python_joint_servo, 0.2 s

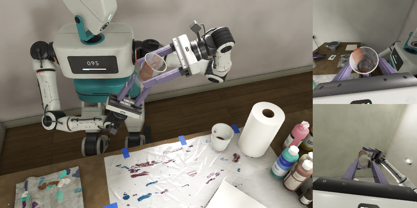R joints 49 -6 -69 88 40 43 -74, 369 218 1096, 4 50 87, -2 87 -50, 50. L joints 79 67 -23 95 -40 90 -16, 375 229 1144, 14 -92 -36, -96 -22 17, 83. Torso joints 168. Camera 978 268 1652, -68 0 -74, 1 100 -1
right.servo_j([0.847, -0.102, -1.201, 1.530, 0.692, 0.742, -1.299])
right.gripper.move(0.050)
left.servo_j([1.382, 1.162, -0.409, 1.666, -0.697, 1.575, -0.284])
left.gripper.move(0.083)
torso.move(0.168)

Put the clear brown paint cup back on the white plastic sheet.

right.gripper.move(0.049)
left.gripper.move(0.081)
